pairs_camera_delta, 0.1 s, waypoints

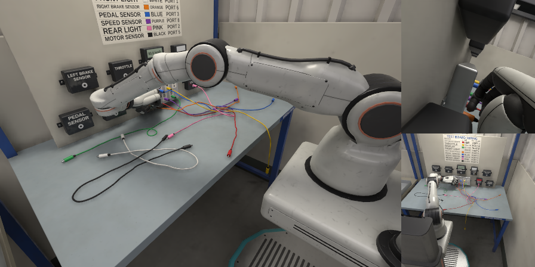R -235 -133 955, 12 36 93, 58 -78 22, 7, tips 25 46 154, 25 87 156, 9 63 95, -14 60 82, -31 58 75. Base. Camera 422, -2 -86 -52

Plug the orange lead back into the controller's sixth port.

position x=+0 y=+0 z=+0 rotation rx=+0.3 ry=+0.1 rz=+0.5 grip=+1 thumb thumb_x=+0 thumb_y=-1 thumb_z=+0 index index_x=+0 index_y=+1 index_z=+0 middle middle_x=-1 middle_y=+0 middle_z=+8 ring ring_x=+0 ring_y=-2 ring_z=+9 little little_x=+1 little_y=-1 little_z=+4 | base forward=+0 left=+0 turn_left=+0.0
